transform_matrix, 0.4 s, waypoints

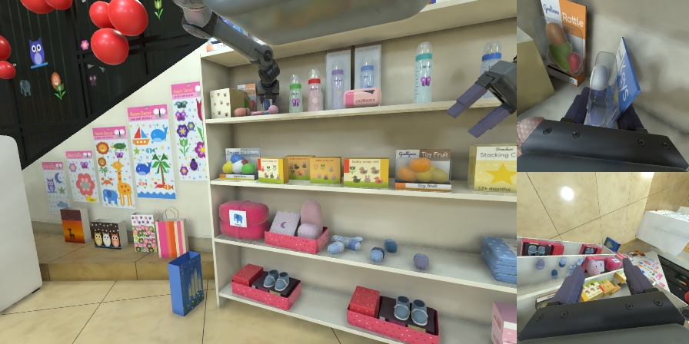R 359 -231 935, 2 70 -72, -54 61 58, 70. L 805 462 1078, 80 42 -42, 47 -88 0, 47. Base. Camera -401 -98 937, 88 46 -15, 46 -89 -5
right matrix: -0.843 -0.537 0.024 0.359 -0.371 0.614 0.697 -0.231 -0.389 0.579 -0.717 0.935; gripper: 0.070
left matrix: 0.370 0.468 0.802 0.805 0.197 -0.884 0.425 0.462 0.908 0.001 -0.419 1.078; gripper: 0.047
base: 0.000 0.000 0.000

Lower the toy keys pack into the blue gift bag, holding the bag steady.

right matrix: -0.844 -0.537 0.024 0.359 -0.371 0.614 0.697 -0.231 -0.389 0.579 -0.717 0.935
left matrix: 0.365 0.468 0.805 0.800 0.196 -0.884 0.425 0.459 0.910 0.002 -0.414 1.083; gripper: 0.041
